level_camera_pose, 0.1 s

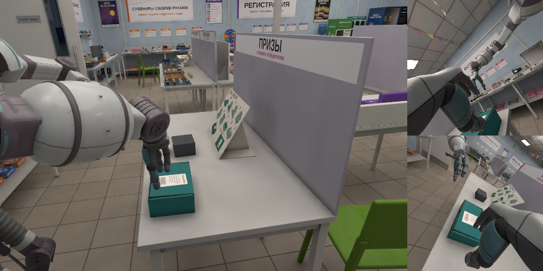R -150 412 674, 2 100 0, 4 0 100, 70, tips 21 12 153, 30 103 155, 6 103 154. L -353 421 965, 39 62 -68, -31 79 53, 70, tips 21 -13 153, 30 -103 155, 6 -103 155. Base. Camera 1400, -1 39 92, 100 3 0
R462603418502600500504500600070t500500500i500500500m500500500 L412605491539562432469579553070t500500500i500500500m500500500 B500500500

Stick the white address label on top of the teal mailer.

R462603418502600500505500600071m500499500 L411605491539562432469579553070
